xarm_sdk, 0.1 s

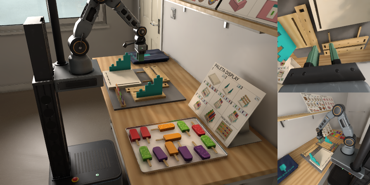R 456 42 204, 0 1 -100, 2 100 1, 32. Base. Camera 12 -1536 775, 23 86 -45, 96 -27 -1
arm.set_servo_cartesian([456.5, 41.6, 203.6, 179.6, 0.0, 179.0])
arm.set_gripper_position(287)
base.move(0.0, 0.0, 0.0)

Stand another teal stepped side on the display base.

arm.set_servo_cartesian([466.2, -9.7, 202.5, 180.0, 0.0, 179.0])
